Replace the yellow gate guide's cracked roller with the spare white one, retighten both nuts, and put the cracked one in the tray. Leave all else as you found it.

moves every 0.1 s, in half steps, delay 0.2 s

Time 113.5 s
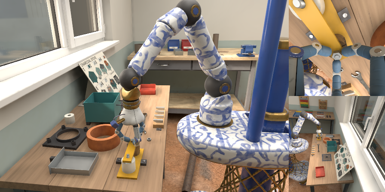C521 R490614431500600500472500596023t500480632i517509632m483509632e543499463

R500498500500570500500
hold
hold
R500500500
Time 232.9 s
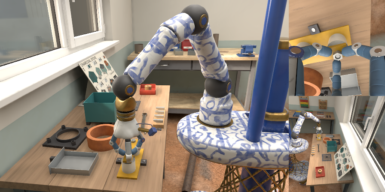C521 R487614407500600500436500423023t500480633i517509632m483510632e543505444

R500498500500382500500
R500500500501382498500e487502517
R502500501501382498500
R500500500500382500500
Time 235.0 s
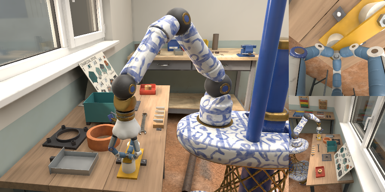C521 R487614407501600501599499512014t500484633i513507633m487508634e533507457

R500500500499620502500t500508497i494497495m508494495
R500500500500618500500t500506497
R500500500500618500500
R499498502500620500500m507494495
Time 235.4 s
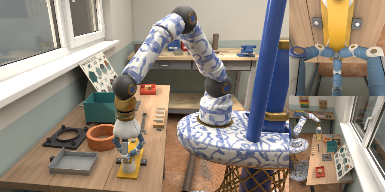C521 R487614407500600500574500432013t500485632i512507632m487508633e537505452

R499498502500620500500
R499500502500620500500e518500474
R499500502500618500500
R501500502500618500500
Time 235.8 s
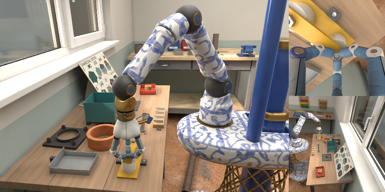C521 R487614407500600501495501400013t500486632i512507632m488508633e540505448

R501500502500620500500
R501500502500620500500
R501498502500620500500
R501498502500618500500
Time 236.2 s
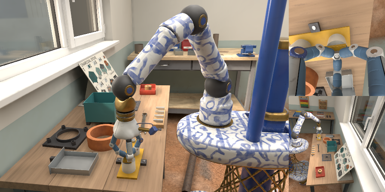C521 R487614407500600501420501440013t500486632i512507632m488508633e544505442

R501500502499618502500e521504473
R501500502499620502500t500504498i493497495m506493495
R501498502500618500500
R501500502500618500500
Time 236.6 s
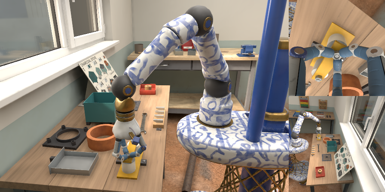C521 R487614407500600500403500523013t500486632i513507632m489508633e547506437

R501500502500620500500
R504500501500620500500
R502500501500618500500e522512469
R502498501500610500500
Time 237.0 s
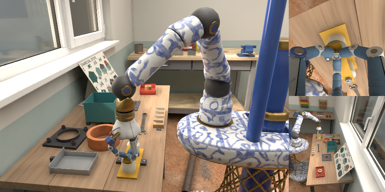C521 R487614407501600500456500590013t500485633i512506632m488507633e550508432

R502498501500570500500
R502500501500526500500
hold
Rt500503498i495498497m504495497
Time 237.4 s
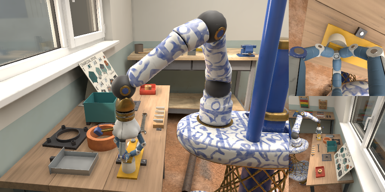C521 R487614407501600500529500596013t500485633i512507632m488507633e554510427

Ri496499497m503496497
R502498501t500501499i499499499m501499499
Rt500499500i501500500m500501500
Rt500499500i501501500m499501500
R502500501500492500500t500498500i501501500m498501500
R500500500500452500500t500498500i502501500m497501500
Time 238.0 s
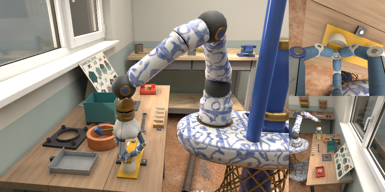C521 R487614407501600500529500596015t500484633i514507632m488508633e554510427

R500500500500408500500t500497500i502502500m497501500
R500498500500386500500
R499498502500382500500
R500498500500382500500
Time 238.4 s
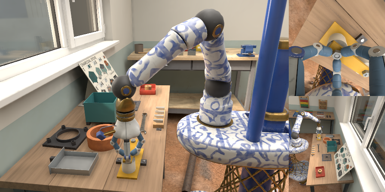C521 R487614407501600500484500599021t500481633i516508632m485509633e552509429

R500500500500382500500m499501500
R500500500500382500500
R500500500500382500500i501500500e487494521
R500500500500382500500
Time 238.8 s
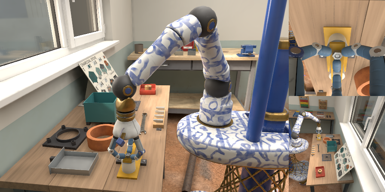C521 R487614407500600501409500542023t500480633i516509633m484510633e548506437

R500500500500382500500
R499498502501382498500i500501500
R500498500501382498500
R500500500500382500500
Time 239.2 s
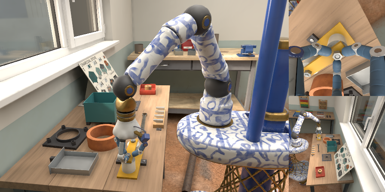C521 R487614407500600500406500467023t500480633i517509633m483510633e545505440

R500500500500382500500
R500500500500382500500e487500517
R500500500500382500500
R500500500501382498500
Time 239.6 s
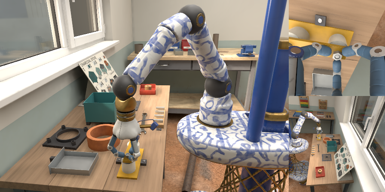C521 R487614407500600501464500407024t500480633i517510633m483510633e542505445

R499500502501382498500
R499500502500382500500
R502500501500382500500
R502500501500382500500
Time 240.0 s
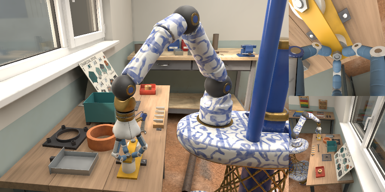C521 R487614407501600500549500413024t500480633i517510633m483510633e538505450

R500500500500382500500
R500498500500382500500e486504519
R500498500500390500500
R500500500500430500500
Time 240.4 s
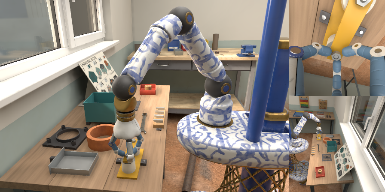C521 R487614407500600501598500481024t500480633i517510633m483510633e534506455

hold
hold
hold
R500500500500494500500t500506500i496497500m505497500
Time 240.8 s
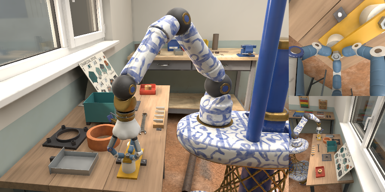C521 R487614407500600501597500523024t500480633i517510633m483510633e532507457

R500500500500488500500
R500498500500486500500i496497500
R501498498500494500500t500499500i496497500
R500500500500536500500t500499499i495497500m500499499
